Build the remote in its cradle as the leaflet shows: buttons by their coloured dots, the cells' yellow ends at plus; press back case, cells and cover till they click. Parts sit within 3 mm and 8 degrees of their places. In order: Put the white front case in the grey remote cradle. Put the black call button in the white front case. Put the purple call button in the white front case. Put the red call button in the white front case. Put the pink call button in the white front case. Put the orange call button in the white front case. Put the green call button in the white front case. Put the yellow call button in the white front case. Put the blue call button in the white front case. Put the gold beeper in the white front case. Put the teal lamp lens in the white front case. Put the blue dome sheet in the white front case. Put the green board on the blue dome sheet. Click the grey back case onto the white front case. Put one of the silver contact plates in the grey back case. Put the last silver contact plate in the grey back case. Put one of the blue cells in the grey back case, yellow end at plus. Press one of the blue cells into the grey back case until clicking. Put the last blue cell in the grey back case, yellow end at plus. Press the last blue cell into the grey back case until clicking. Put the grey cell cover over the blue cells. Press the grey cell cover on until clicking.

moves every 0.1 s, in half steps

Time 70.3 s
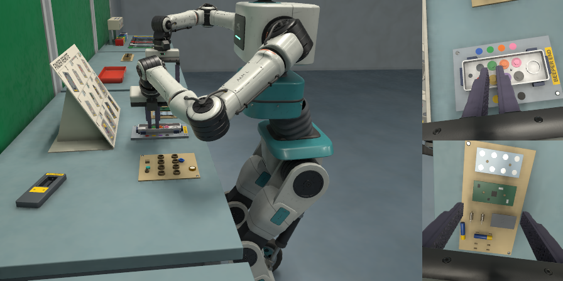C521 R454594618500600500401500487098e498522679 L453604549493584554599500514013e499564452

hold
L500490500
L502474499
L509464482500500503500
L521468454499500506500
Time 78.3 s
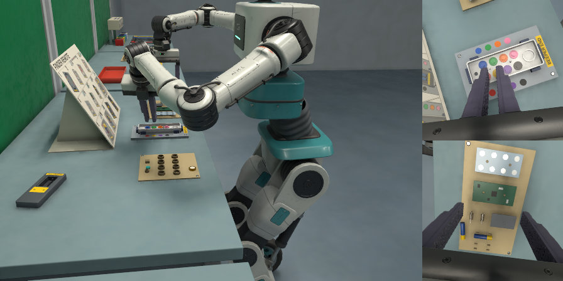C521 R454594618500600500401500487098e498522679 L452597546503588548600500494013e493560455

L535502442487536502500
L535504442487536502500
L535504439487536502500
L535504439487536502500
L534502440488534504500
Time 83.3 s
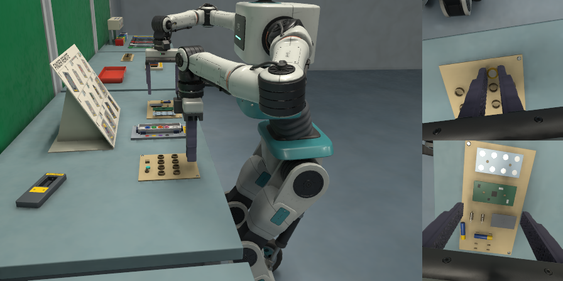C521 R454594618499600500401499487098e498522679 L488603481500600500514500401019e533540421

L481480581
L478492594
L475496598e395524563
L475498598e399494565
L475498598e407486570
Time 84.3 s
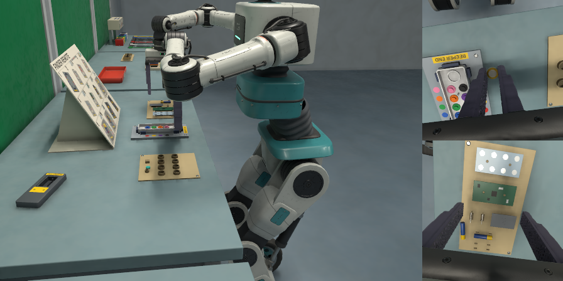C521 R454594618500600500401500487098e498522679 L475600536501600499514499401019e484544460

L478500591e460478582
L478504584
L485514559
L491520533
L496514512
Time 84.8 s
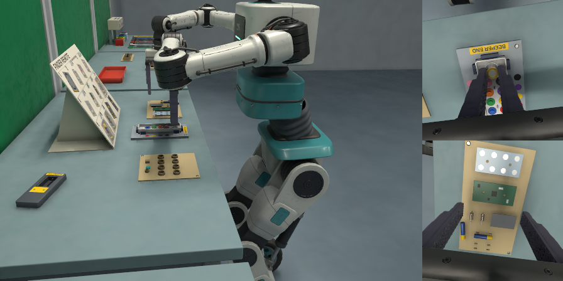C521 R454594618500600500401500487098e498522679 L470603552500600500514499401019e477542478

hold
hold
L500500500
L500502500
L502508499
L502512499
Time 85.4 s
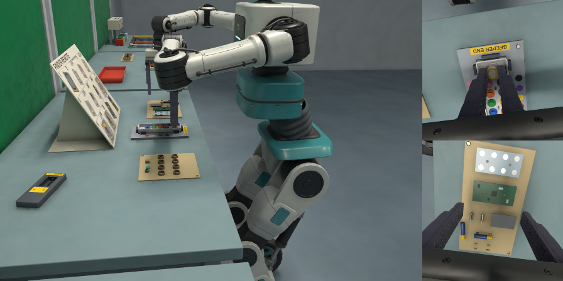C521 R454594618500600500401500487098e498522679 L471603552500600500514500401019e477543478

L502514499
L500514500
L500508500
L501504502500500500510
L500502500500500500505
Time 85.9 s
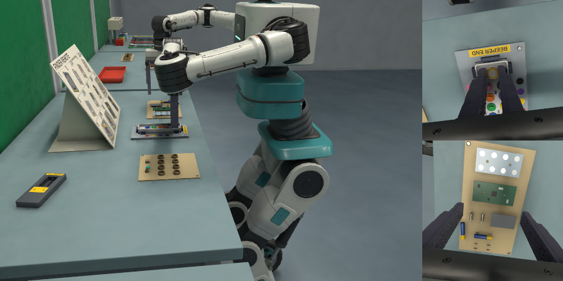C521 R454594618500600500401500487098e498522679 L471606552500600500514500401019e478544477

hold
hold
hold
hold
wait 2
L502484499
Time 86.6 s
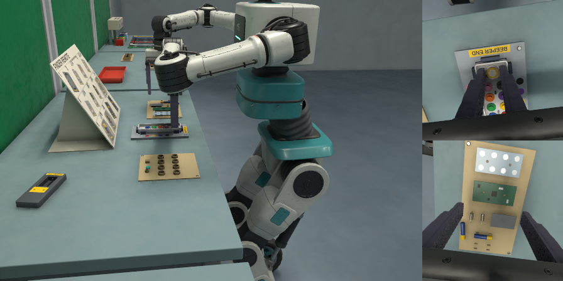C521 R454594618500600500401500487098e498522679 L471606552500600500514500401024e478544477

L500466493499496498500
L495464465501486494500
L491474435503476491497
L488486416504470488500
L486496407504468488500
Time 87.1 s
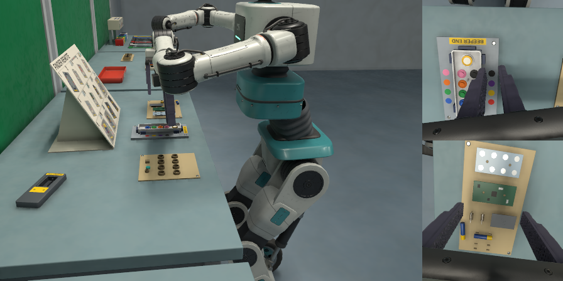C521 R454594618500600500401500487098e498522679 L469599537507600503533501406021e481541465

L487502404504468488500
L487502404504470488500
L486500407505470489500
L486500407505470489500
L485500405505470489500
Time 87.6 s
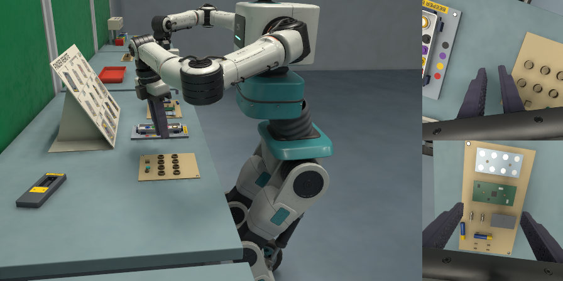C521 R454594618500600500401500487098e498522679 L465599510516598512559500419021e496542443

L487502404506470491500
L485502405509470491500
L485502405509470491500
L486506410509470491500
L487512419507472493500
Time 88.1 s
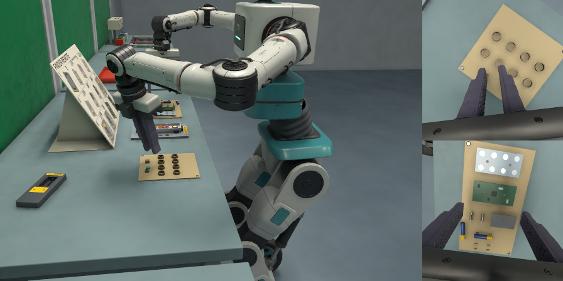C521 R454594618500600500401500487098e498522679 L461600485519595526580501440021e512540429

L491520445504478495500
L496526473503488498500
L499520491502494499500
hold
hold
hold
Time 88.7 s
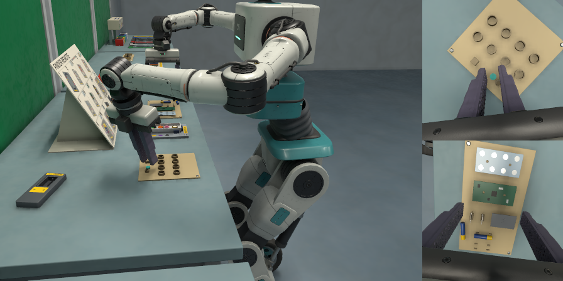C521 R454594618500600500401500487098e498522679 L460604479518594529585500447021e516541427

L500508503
L500516503
L498516501
L500512500
L500508500
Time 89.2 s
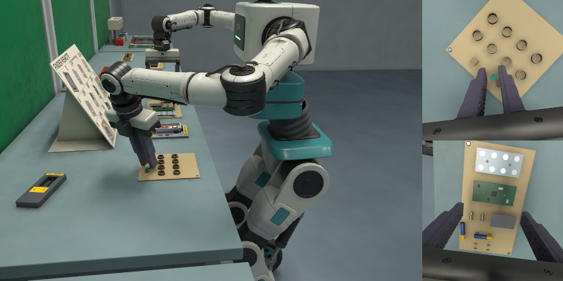C521 R454594618500600500401500487098e498522679 L460607479518594529585500447021e516542428

L500504500
hold
L500500500500500500489
hold
hold
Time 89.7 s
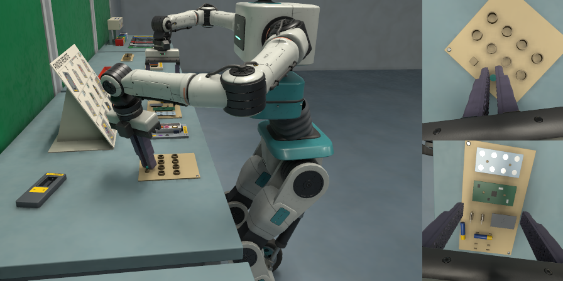C521 R454594618500600500401500487098e498522679 L460608479518594529585500447011e516542428

hold
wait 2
L500480500500502500500
L499458508500506500500
L491458540500518500500
L484470572499530498500
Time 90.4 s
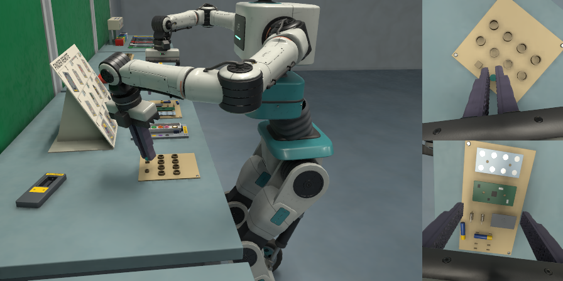C521 R454594618499600500401499487098e498522679 L459601483520594528581501442011e513541429

L481484591499534498500
L479494600500534500500e423502564
L479498603500534500500
L477498604501536502500
L477498604501536502500
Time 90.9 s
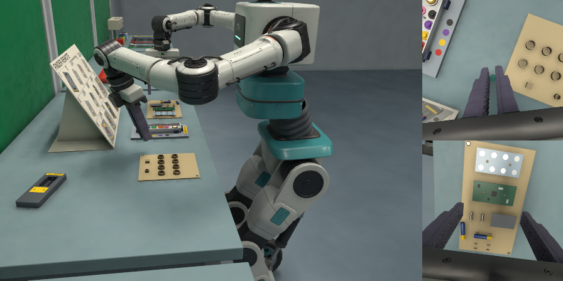C521 R454594618500600500401500487098e498522679 L453599510528594519557500418011e491542448

L477500604500534500500
L477498604500534500500
L477500604501534502500
L477500599501534502500
L481504591501532502500
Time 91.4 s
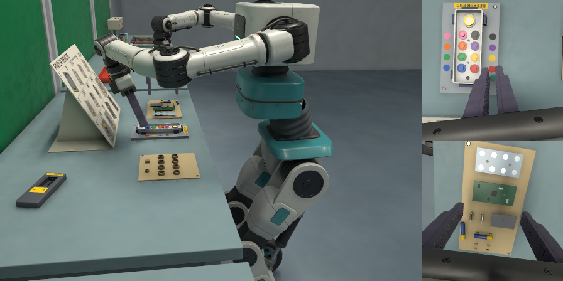C521 R454594618500600500401500487098e498522679 L447599539534594509527499404011e477540479

L485514566500524503500
L490522538501514502500
L494518516501506502500
hold
L500500500501500502500
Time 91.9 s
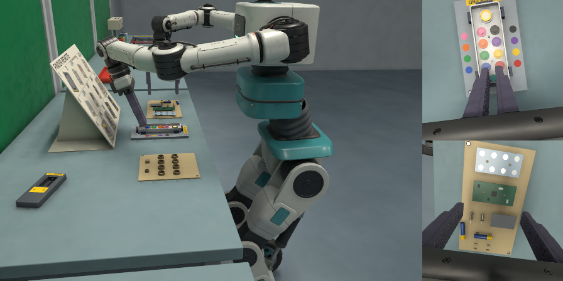C521 R454594618500600500401500487098e498522679 L445602549534594504514499401011e475540493

hold
L499502498
L500508500
L502512499
L502514499
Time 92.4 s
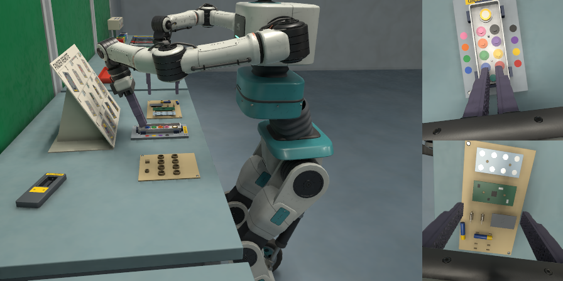C521 R454594618500600500401500487098e498522679 L445604549534594505514500401011e475541492

L502514499
L500510500
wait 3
L500500500500500500504
hold
hold
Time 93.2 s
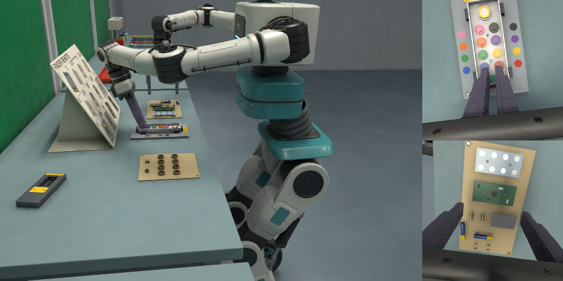C521 R454594618500600500401500487098e498522679 L445606549534594505514500401011e475542492

hold
hold
hold
R501502492 L502488499
R504506478 L500470497500498500500
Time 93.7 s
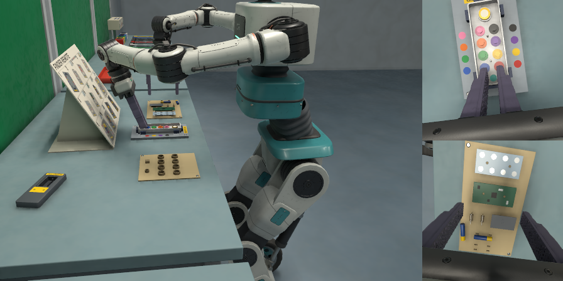C521 R454594616500600500401500487098e497522679 L445604548534594505514500401015e475541492

R506512459 L501462477500490503500
R508518441e459494465 L502466443499478506500
R508524431 L502478416499468506540
R508530431 L504488404499466506540
R508534448 L507494402496466505540
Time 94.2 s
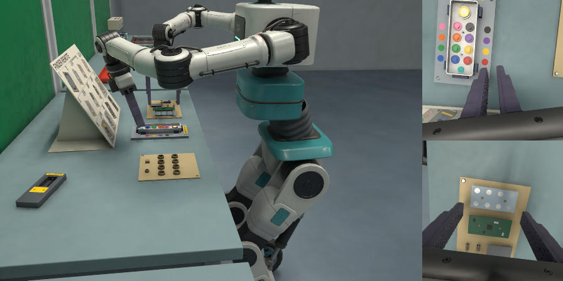C521 R457601600500600500401500487098e487522669 L446597529526596511538500408015e479540470

R503532473499500498500 L506496401496466505540
R500524490 L503496400496468505540
L503496400496468505534
L503496400495466503500
L505496399495466503500
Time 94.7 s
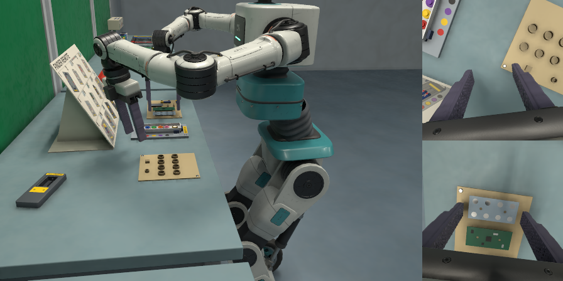C521 R457605598500600500401500487098e484524667 L447596501516598515566500425066e492539446

L502496398495468503500
L502496398493468505500
L503496400493466505500
L502494398493466505500
L502494398492468503500
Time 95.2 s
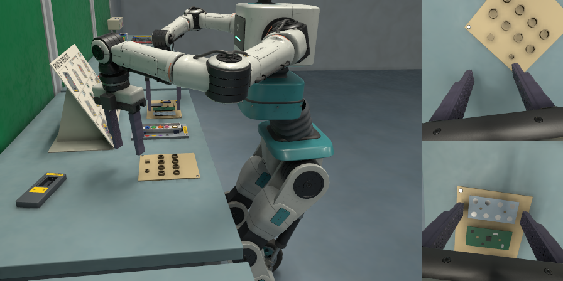C521 R457605598500600500401500487098e484524667 L448594473507599513587500450066e508537431

L502496398492468503500e547482470
L502496398492466503500
L502496398494466502500
L502498398494466502500
L501496397491466501500
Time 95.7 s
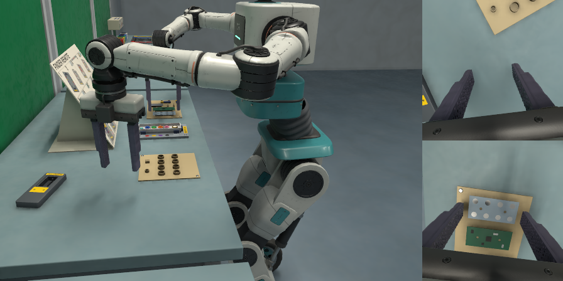C521 R457605598500600500401500487098e484524667 L449593444502600509598500481066e520533424

L503494396491468501500
L502494398491468501500
L501496400491466501500
L502496401492466499500
L502496416493472500500
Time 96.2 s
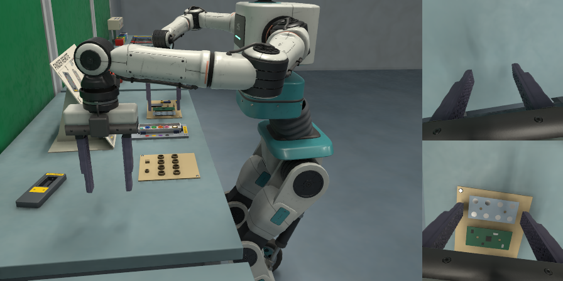C521 R457605598500600500401500487098e484524667 L449592416500600502599500513066e524532423

L500496441496482501500
L500498466497490500500
L498500487497496500500
hold
L500500500
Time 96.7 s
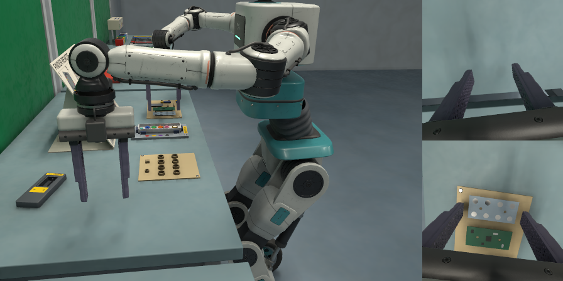C521 R457605598500600500401500487098e484524667 L449592410500600500598500519066e523531423

hold
R499506498
R500514497
R500518497
R499514498
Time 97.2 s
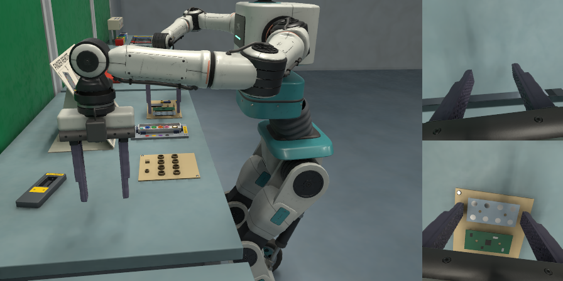C521 R457608597500600500401500487098e483525666 L449592410500600500598500519066e523531423

R500510500
hold
R500502500
R500500500500500500488
hold
hold
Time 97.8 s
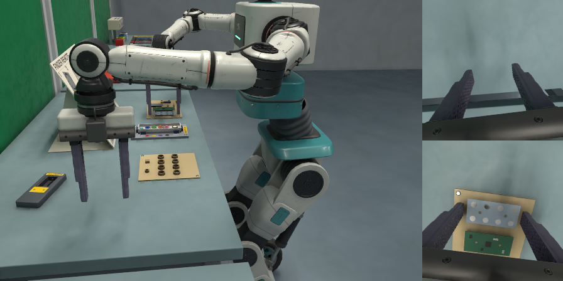C521 R457609597500600500401500487095e483525666 L449592410500600500598500519066e523531423

hold
hold
hold
R499480498
R500460493
R501456463
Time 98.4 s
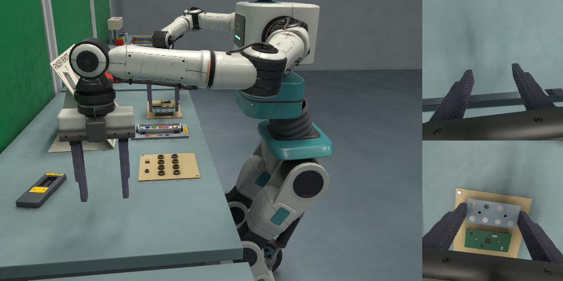C521 R457604597500600500401500487088e483524666 L449592410500600500598500519066e523531423

R499466428
R498480406
R498490396
R497494395500498500500
R497496395
